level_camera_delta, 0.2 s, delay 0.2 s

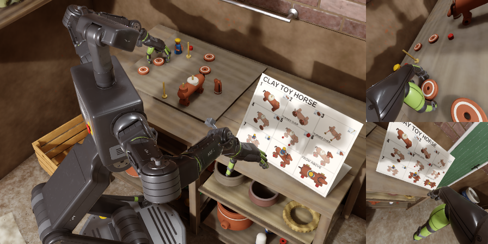R 168 1162 974, 0 100 0, 91 0 41, 96, tips 15 -12 123, 21 106 124, 4 106 125, -13 107 122, -28 104 102. L -160 1330 1800, 1 100 0, -99 1 -16, 64, tips 14 -7 124, 23 -86 125, 6 -86 125, -10 -40 66, -22 -39 60. Base. Camera 1359, -2 70 72, 100 3 0

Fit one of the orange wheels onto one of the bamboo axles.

R500500500500500500500 L500499500500500500493t501497500i500501500m500501500r500500500l500500500 B500500500
